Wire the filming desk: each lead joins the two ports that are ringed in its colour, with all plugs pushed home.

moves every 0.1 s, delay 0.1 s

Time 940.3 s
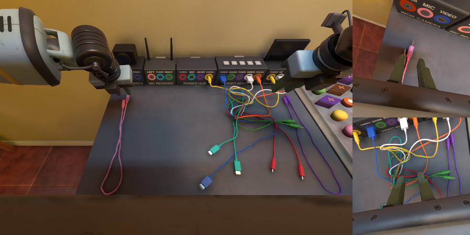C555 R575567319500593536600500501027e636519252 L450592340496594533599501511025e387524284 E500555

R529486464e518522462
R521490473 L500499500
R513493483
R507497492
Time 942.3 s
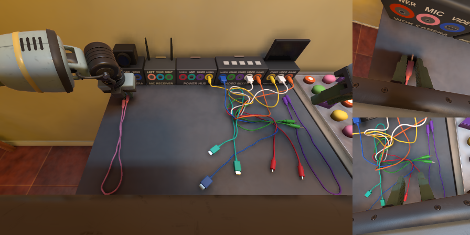C555 R585562307500594534600500501027e642526239 L449604347498594534600500505018e389531286 E500555

hold
L499501497
hold
L499501499500500500482
hold
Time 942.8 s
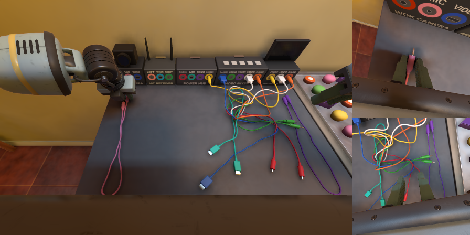C555 R585562306500594534600500501027e642526238 L449604345498594534600500505018e388531285 E500555

L501501499
hold
hold
hold
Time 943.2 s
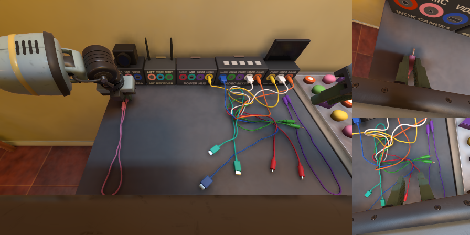C555 R585562306500594534600500501027e642526239 L449604345498594534600500505011e388531285 E500555

L501500499
L501493497
L502484494
L506470492e499481497
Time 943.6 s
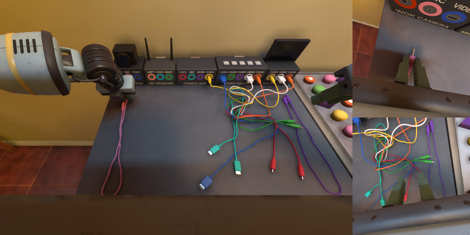C555 R585562306500594534600500501027e642526238 L450600343498594534600500505011e387529285 E500555

L511462492500501500500
L520464498500502500500
L526474504500502500500
L524487508
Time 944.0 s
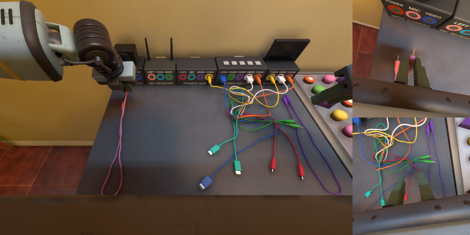C555 R585562306500594534600500501027e642526239 L458586343499594534600500503011e391522286 E500555

L518495509500501500500
L517500510
L520502513501501500500
L525510520501502500500
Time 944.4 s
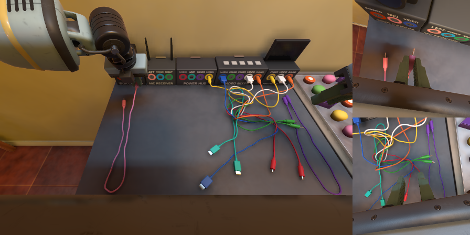C555 R585562306500594534600500501027e642526239 L467587348499594534600500502011e399522291 E500555

L526517525501502500500
L517518522
L507515515
L501509507
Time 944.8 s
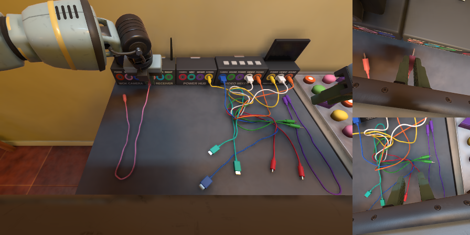C555 R585562306500594534600500501027e642526238 L473593356500594535600500500011e409527296 E500555

hold
hold
L499500502
L499500504
L499500505
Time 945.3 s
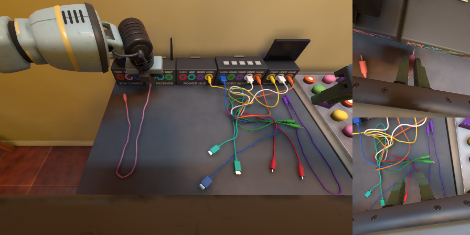C555 R585562306500594534600500501027e642526239 L473594357500594535600500500011e409527296 E500555

L500500506
L500500509
L500500512501500500500
L499500513502500500500
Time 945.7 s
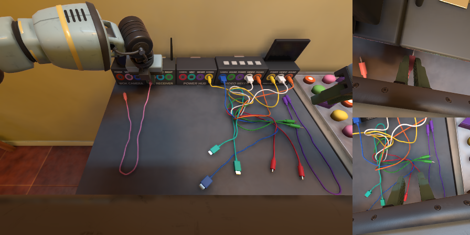C555 R585562306500594534600500501027e642526239 L473594360500594534600500500011e411528297 E500555

L499500513503500500500
L499500514
L499500513503500500500
L499500514
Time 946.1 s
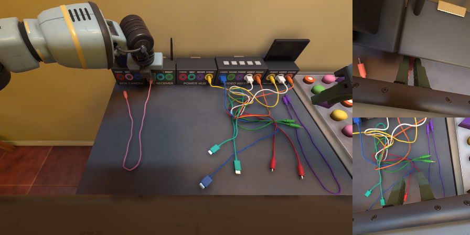C555 R585561307500594534600500501027e642526239 L473594363500594535600500500011e413529298 E500555

hold
hold
L499500507503500500500
L499499502502500500510
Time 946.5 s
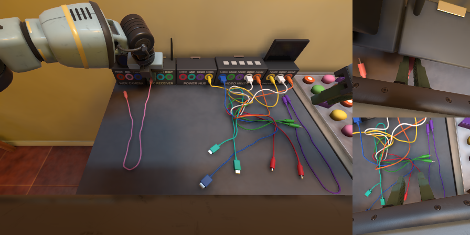C555 R585561307500594534600500501027e642526239 L473594363500594534600500500011e413529298 E500555

L499499501501500500508
hold
hold
L500499499
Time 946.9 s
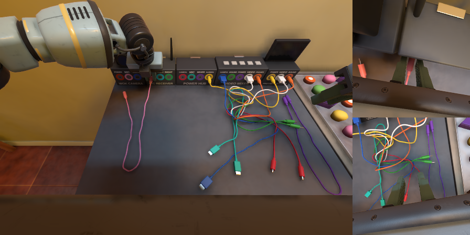C555 R585562306500594534600500501027e642526239 L473594362500594535600500500019e412529297 E500555

L500493497
L498485493500500500505
L490477485500497500500e486482493
L480475477500492500500
